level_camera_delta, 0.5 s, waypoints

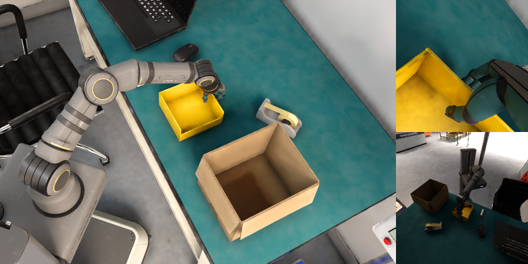R 127 1205 783, -24 97 -8, 85 25 46, 23, tips 12 21 105, 17 57 105, 3 57 105. Camera 1238, 6 88 47, 100 -7 0

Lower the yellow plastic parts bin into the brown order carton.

R500504500500499500491t500506500i500496500m500496500
